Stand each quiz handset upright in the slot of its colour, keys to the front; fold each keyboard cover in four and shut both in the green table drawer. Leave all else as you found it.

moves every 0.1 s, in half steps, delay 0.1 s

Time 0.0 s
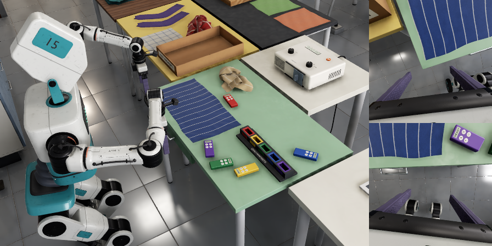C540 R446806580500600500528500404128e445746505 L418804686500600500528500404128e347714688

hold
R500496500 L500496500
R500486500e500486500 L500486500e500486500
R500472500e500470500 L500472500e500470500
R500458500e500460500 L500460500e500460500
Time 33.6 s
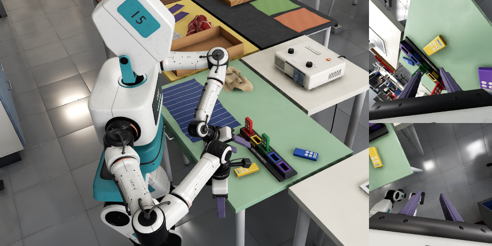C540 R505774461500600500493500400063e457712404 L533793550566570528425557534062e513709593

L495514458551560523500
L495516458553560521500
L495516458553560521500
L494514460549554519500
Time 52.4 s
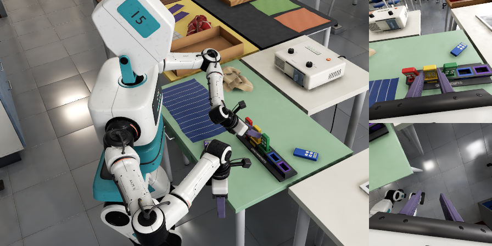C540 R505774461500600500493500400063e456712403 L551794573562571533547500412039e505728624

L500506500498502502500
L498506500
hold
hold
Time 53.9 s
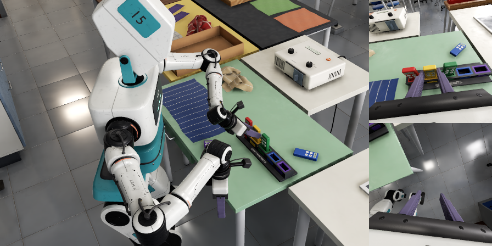C540 R505774461500600500493500400063e456713403 L550794573564570532546499411039e505729624

L488508501500500506500
L492508500500504506500
L496508498498506506500
L498508498498506506500
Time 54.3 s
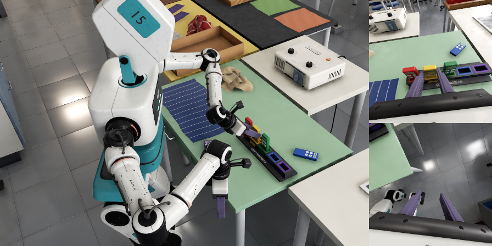C540 R505774461500600500493500400063e456712403 L550794573564570532545500410039e504729625

L500508498
hold
L500506500498500504500
hold
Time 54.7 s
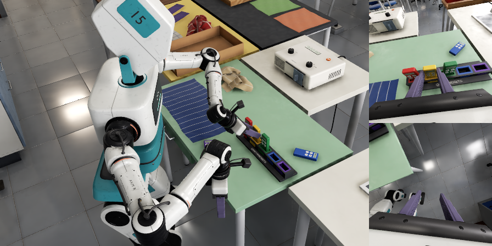C540 R505774461500600500494500400063e456712404 L550794573564571531543500410039e504728626

L500506500500498502500
L498506502
L496506502
L496506504
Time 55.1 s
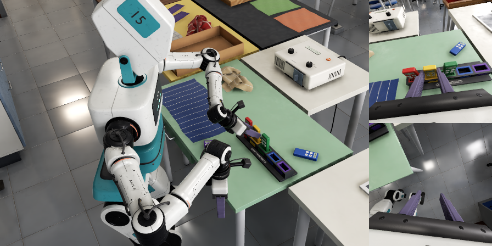C540 R505774461500600500493500400063e456713403 L550794573563571531544500410039e504728625

L498506506
L498506508
L497506510
L497506510
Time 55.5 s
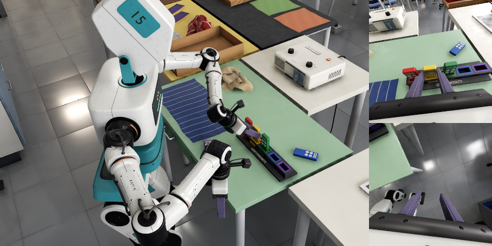C540 R505774461500600500493500400063e456712403 L550794574563571530544499410039e504728626

L499506512
L499506516
hold
L501508516
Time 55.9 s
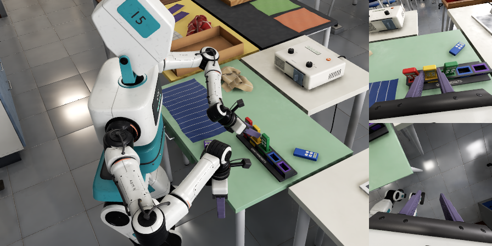C540 R505774461500600500493500400063e456712403 L550793574563572529543498410039e503728627

L501508514504500502500
L503506512
L502508508504502502500
L502508506
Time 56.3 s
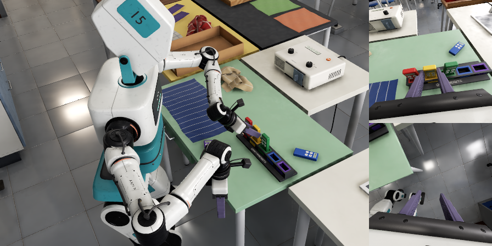C540 R505774461500600500494500400063e456712403 L551794574563572528542498409039e503728628

L500506504504502502500
L500506502
L500506502
L500506500
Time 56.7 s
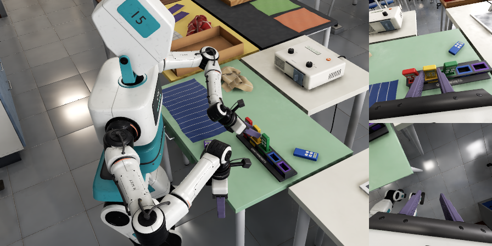C540 R505774461500600500494500400063e456713404 L551794574563572528541500409039e503728628

hold
hold
L502506502
L504506504
L504504504
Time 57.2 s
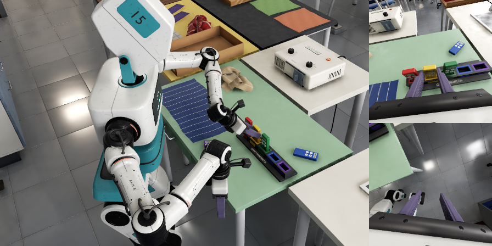C540 R505774461500600500494500400063e456712403 L551794574563572529541500409039e504728627

L506504504
L508504504
L510504503
hold
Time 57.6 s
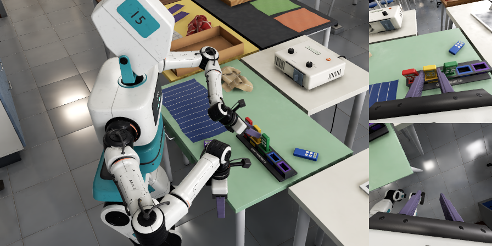C540 R505774461500600500494500400063e456713403 L551794574562573529541500409039e504728627

L512504503
L514504503
L512504501
L506504502500498498500
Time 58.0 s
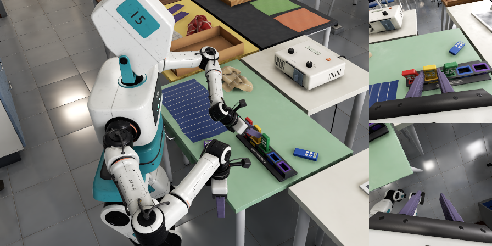C540 R505774461500600500494500400063e456712403 L552794574562573529542501409039e504728627

L502504502500494496500
L500502502502492498500
L498504504502494500500
L498504504500496500500
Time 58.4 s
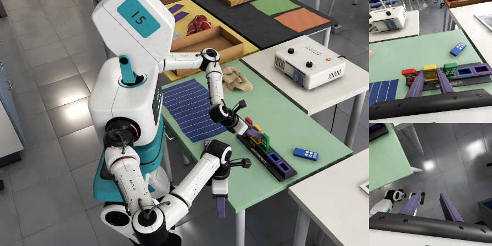C540 R505774461500600500493500400063e456713403 L551794574562572532546501411039e504729626

hold
L498504502
hold
L502506500
hold
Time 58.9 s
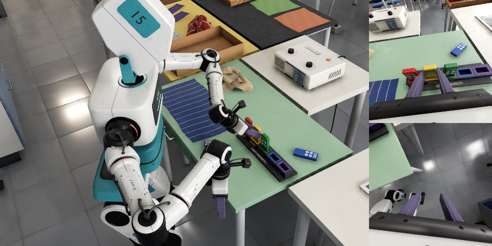C540 R505774461500600500493500400063e456712403 L551794574562571533547500412039e504729625

hold
L502504498
L504504496
L506504494
hold
